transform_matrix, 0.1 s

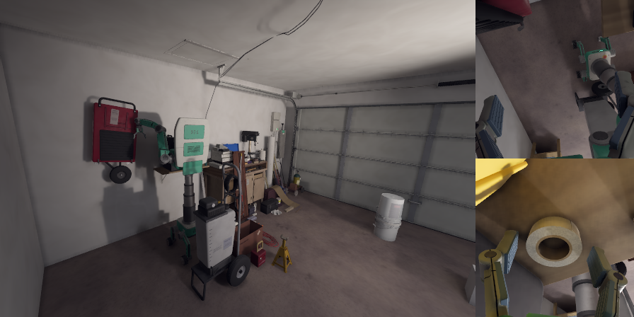R 511 -146 20, -14 14 -98, -71 -70 0, 82. L 481 402 480, 0 0 -100, 0 -100 0, 116. Base. Camera -1967 1043 711, 71 -68 -20, -69 -73 4
right matrix: 0.689 -0.712 -0.138 0.511 -0.698 -0.703 0.140 -0.146 -0.197 0.000 -0.980 0.020; gripper: 0.082
left matrix: 1.000 0.000 -0.002 0.481 0.000 -1.000 -0.001 0.402 -0.002 0.001 -1.000 0.480; gripper: 0.116
base: 0.000 0.000 0.000

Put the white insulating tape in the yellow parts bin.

right matrix: 0.688 -0.713 -0.136 0.510 -0.699 -0.701 0.139 -0.146 -0.195 -0.001 -0.981 0.017
left matrix: 1.000 0.000 -0.002 0.481 0.000 -1.000 0.000 0.402 -0.002 0.000 -1.000 0.480
